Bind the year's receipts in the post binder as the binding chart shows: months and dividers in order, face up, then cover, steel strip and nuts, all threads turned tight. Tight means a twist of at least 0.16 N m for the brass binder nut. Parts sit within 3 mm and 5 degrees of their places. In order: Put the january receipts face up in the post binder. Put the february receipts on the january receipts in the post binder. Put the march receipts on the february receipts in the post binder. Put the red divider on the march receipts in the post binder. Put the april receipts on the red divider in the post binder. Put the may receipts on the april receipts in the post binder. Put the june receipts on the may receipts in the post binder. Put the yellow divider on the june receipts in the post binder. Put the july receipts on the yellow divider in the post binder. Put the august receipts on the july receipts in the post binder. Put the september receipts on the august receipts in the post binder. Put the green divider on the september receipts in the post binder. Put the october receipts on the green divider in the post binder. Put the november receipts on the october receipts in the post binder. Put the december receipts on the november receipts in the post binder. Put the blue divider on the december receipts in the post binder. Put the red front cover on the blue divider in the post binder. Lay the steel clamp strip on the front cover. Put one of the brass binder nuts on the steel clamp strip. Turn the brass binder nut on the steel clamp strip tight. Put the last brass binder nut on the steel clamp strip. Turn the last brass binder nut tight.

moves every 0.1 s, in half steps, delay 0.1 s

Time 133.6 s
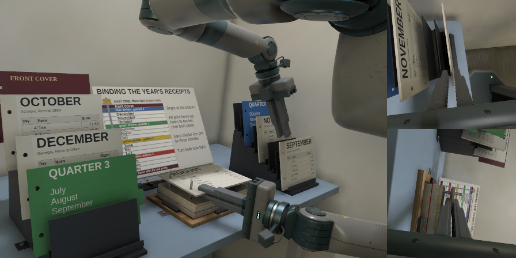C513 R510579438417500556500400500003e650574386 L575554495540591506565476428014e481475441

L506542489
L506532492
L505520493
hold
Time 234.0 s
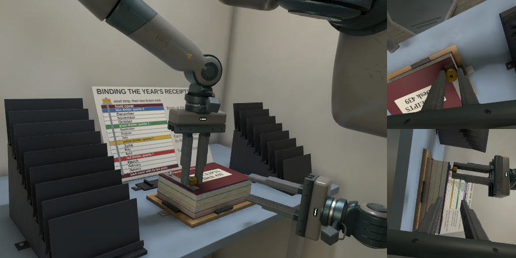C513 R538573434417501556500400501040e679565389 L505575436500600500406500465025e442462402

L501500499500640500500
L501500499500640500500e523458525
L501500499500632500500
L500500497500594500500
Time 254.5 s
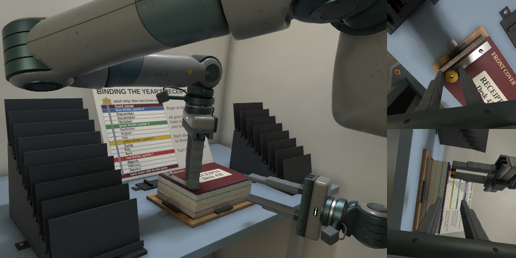C513 R538573434417501556500400501040e679565389 L505575436500600501479500598035e439506383

hold
L503498500500500500465
hold
L501498499
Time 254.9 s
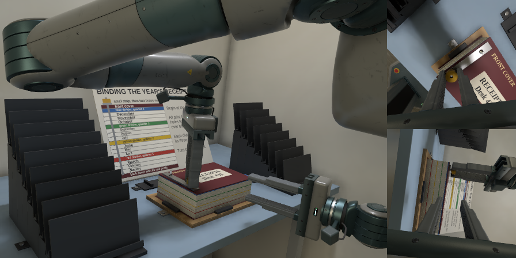C513 R538573434417501556500400501040e679565389 L505575436500600500478500597025e439506383

hold
L501498499500504500500
L501498499500538500500
L501498499500582500500e495474510
L501498499500616500500
L501498499500632500500
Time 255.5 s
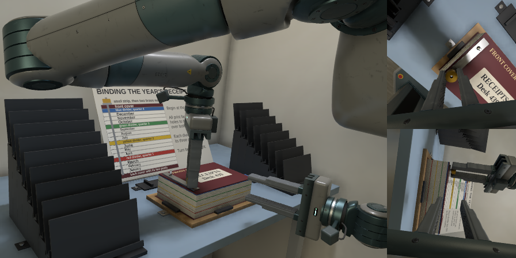C513 R538573434417501556500400501040e679565389 L505575436500600500497500600025e438504383

L501498499501636501500e495462515
L501498499501638501500
L501498499501640501500
L501498499500640500500e498462515
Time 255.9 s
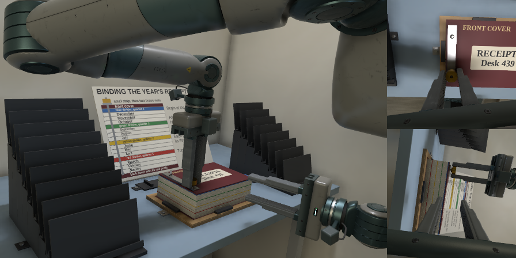C513 R538573434417501556500400501040e679565389 L505575436500600500569500573025e437498386

L501498499500640500500
L501498499501638501500
L501498499501638501500e498460515
L501498499501638501500
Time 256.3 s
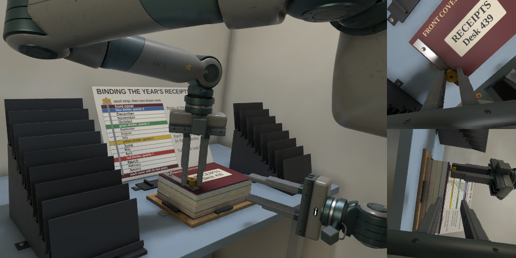C513 R538573434417501556500400501040e679565389 L505575436500600500599500488025e437490389

L501498499500638500500
L501498499500638500500
L501498499501640501500e501460516
L501498499501640501500
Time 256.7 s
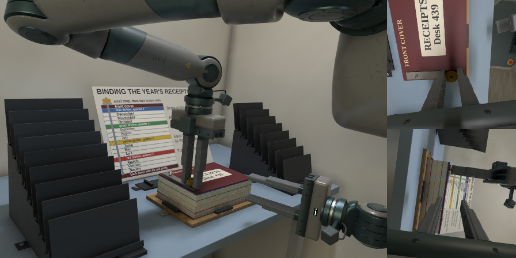C513 R538573434417501556500400501040e679565389 L505576436501600500567500426025e437486390

L501498499501640501500
L501498499501638501500
L501498499501638501500e507460520
L501498499501638501500
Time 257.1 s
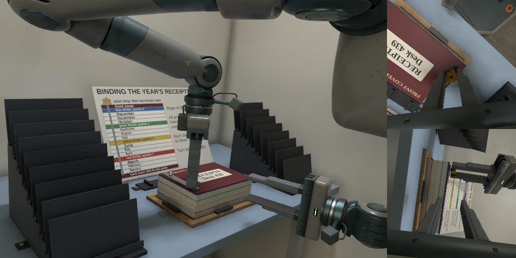C513 R538573434417501556500400501040e679565389 L505576436501600500491500400025e437480393

L501498499501640501500
L501498499500640500500
L501498499500640500500e509460519
L501498499501638501500
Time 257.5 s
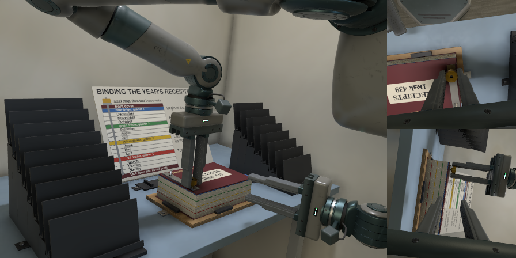C513 R538573434417501556500400501040e679565389 L505576436500600500415500447025e439472397

L501498499501638501500
L501498499501638501500
L501498499500638500500e514458522
L501498499500636500500
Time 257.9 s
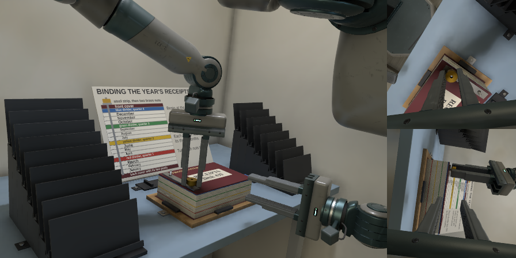C513 R538573434417501556500400501040e679565389 L505576436500600500401500516025e440467400

L501498499501602501500
L501498499501558501500
hold
hold
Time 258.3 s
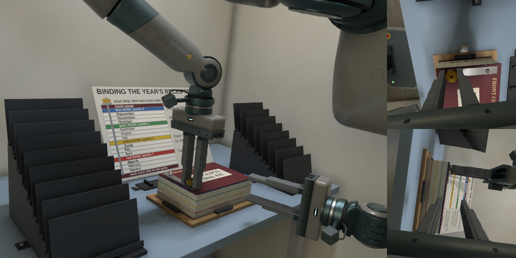C513 R539573434417501556500400501040e679564389 L505576436500600500430500572025e442462403

hold
hold
L501498499500500500510
hold
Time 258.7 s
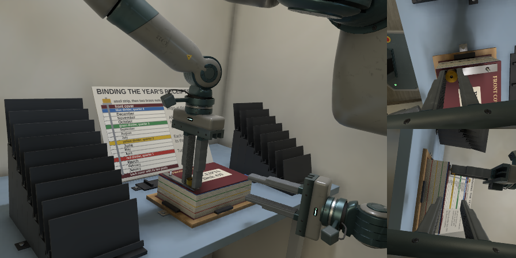C513 R538573434417501556500400501040e679564389 L505576436500600500432500573027e442461403

hold
hold
L500498500501484501500
L500498500500442500500
L501498499500402500500e491524487
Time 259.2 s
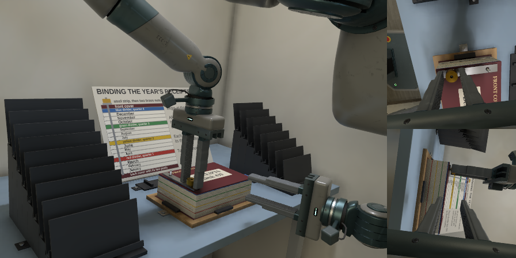C513 R539573434417501556500400501040e679564389 L505576436500600500431500572035e442461403

L501498499500376500500
L501498499500368500500
L501498499500366500500
L501500499500364500500e488538481
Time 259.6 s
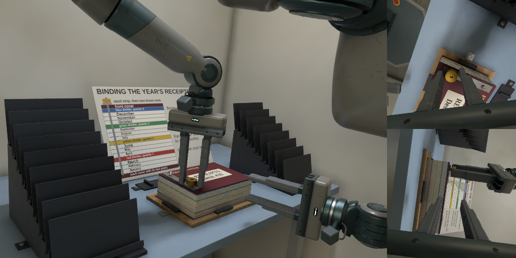C513 R538573434417501556500400501040e679565389 L505575436500600500401500516035e440466400

L503500500500364500500
L501500499500364500500
L501498499500364500500e494536484
L501498499500366500500
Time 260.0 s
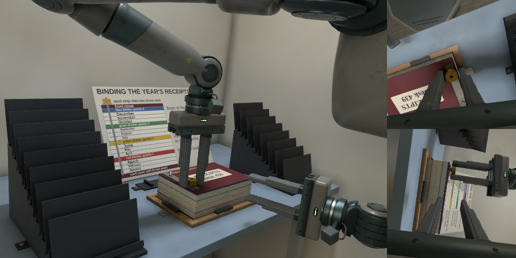C513 R538573434417501556500400501040e679565389 L505576436500600500420500440035e438473397

L503498500500366500500
L501500499500364500500e494532484
L501500499500364500500
L501498499500364500500
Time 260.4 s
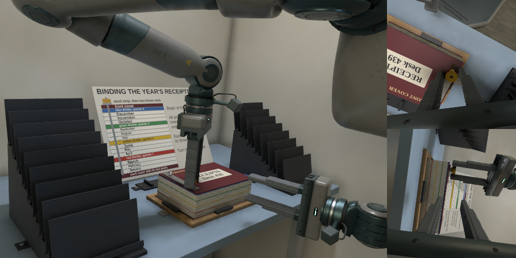C513 R538573434417501556500400501040e679565389 L505576436500600500487500401035e437479394

L503498500500366500500
L501498499501366501500e497534484
L501500499501364501500
L501498499501364501500
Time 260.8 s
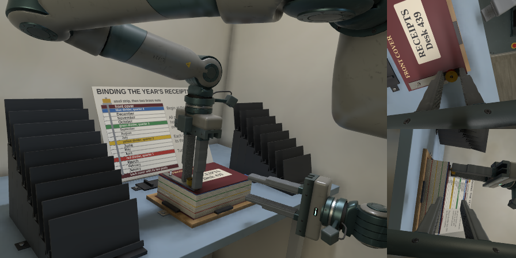C513 R538573434417501556500400501040e679565389 L505575436500600500562500422035e437486391

L501498499500364500500e499534484
L501498499500366500500
L501500499500366500500
L501500499500382500500e502530487
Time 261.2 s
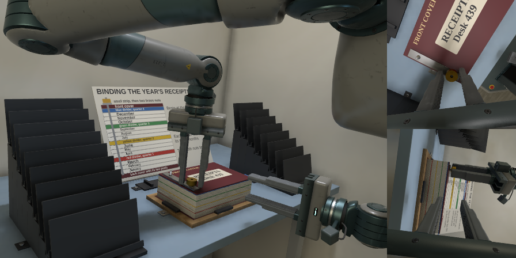C513 R538573434417501556500400501040e679565389 L505575436500600500600500491035e437491388

L501500499500422500500
L501498499501462501500
hold
L503498500
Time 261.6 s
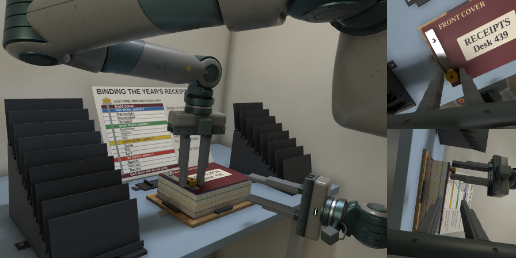C513 R538573434417501556500400501040e679565389 L505576436500600500590500543035e437495387

hold
L501498499500500500465
L501498499
hold
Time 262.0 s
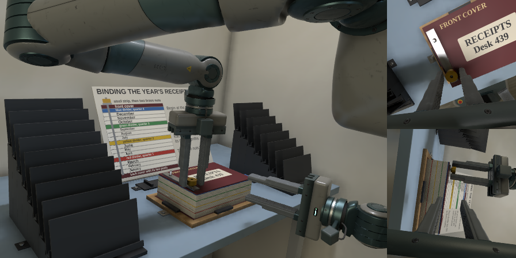C513 R538573434417501556500400501040e679565389 L505576436500600500590500544024e437496387

hold
L501498499500504500500
L501498499500536500500
L501498499500576500500
L501498499500610500500e498468513
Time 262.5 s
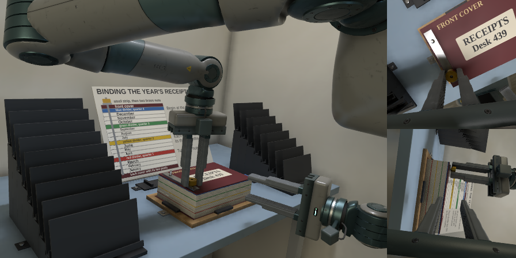C513 R538573434417501556500400501040e679565389 L505576436500600500594500534024e437495387

L501498499500624500500
L501498499500630500500
L501498499500630500500e501462516
L501498499500632500500
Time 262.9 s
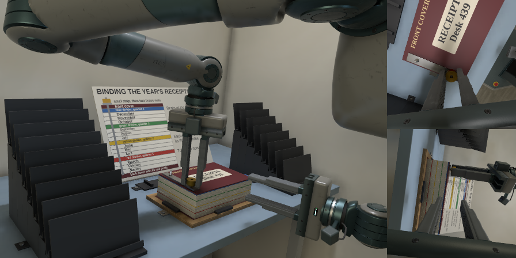C513 R539573434417501556500400501040e679565389 L505576436500600500593500463024e437490389

L501498499500632500500
L501498499500632500500
L501498499500630500500e503466516
L501498499500630500500
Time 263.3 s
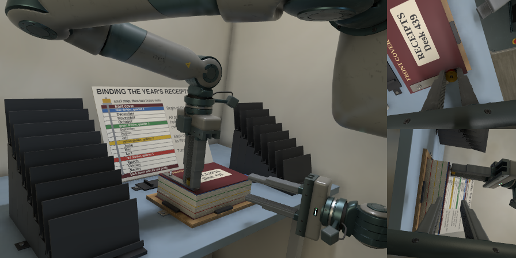C513 R538573434417501556500400501040e679565389 L505576436500600500540500408024e437484391

L501498499501630501500
L501498499501630501500e505462517
L501498499500632500500
L501498499500632500500
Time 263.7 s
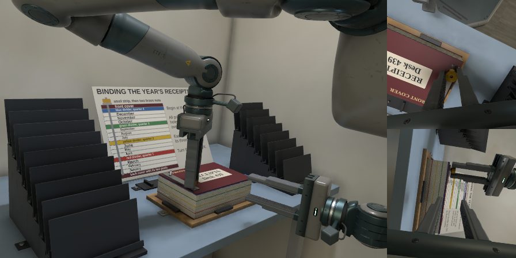C513 R538573434417501556500400501040e679565389 L505576436500600500465500406024e437479394

L501498499501632501500e508464517
L501498499501630501500
L501498499500630500500
L501498499500618500500e512466519
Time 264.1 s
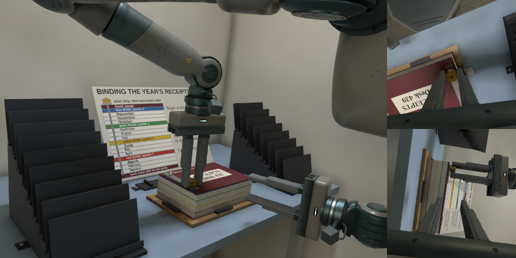C513 R538573434417501556500400501040e679565389 L505576436500600500409500458024e439472397

L501498499500604500500
L501498499500586500500
L501498499500570500500
L501498499500548500500
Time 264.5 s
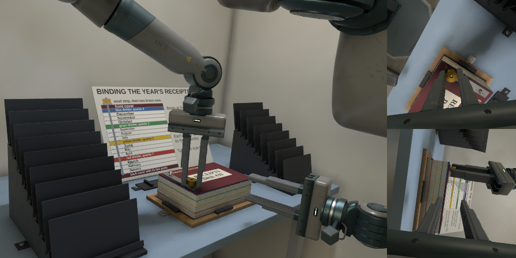C513 R539573434417501556500400501040e679565389 L505576436500600500401500516024e440467400

hold
hold
hold
hold
